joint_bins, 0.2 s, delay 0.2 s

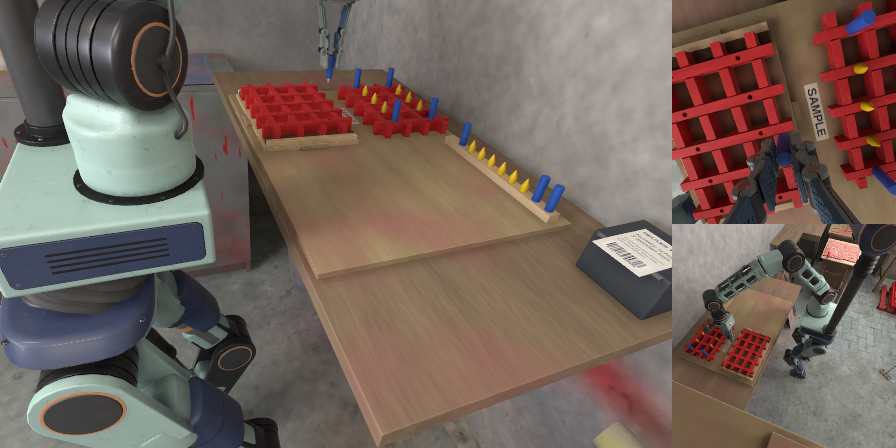R joints -47 36 -3 78 1 65 -46, 437 406 1012, 1 0 -100, 100 1 1, 15. Torso joints 362. Base. Camera 64 -506 1273, 35 73 -59, 93 -36 10

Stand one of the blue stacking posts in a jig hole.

110 129 124 127 131 128 142 0 128 128 128 128
